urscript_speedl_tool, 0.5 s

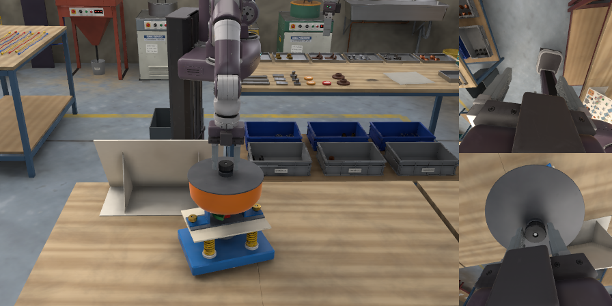R -1 618 1164, -1 100 0, -100 -1 1, 48. L 427 433 2057, 0 100 0, -22 0 -97, 94. Base. Camera 914, 1 45 89, 100 -2 0

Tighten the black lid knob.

speedl(in_tool([0.001, -0.001, 0.000, 0.01, 0.02, -2.11]), a=5) # right
rq_move(125) # right
speedl(in_tool([0.000, 0.000, 0.000, 0.00, 0.00, 0.00]), a=5) # left
rq_move(0) # left
set_base([0.000, 0.000, 0.000])
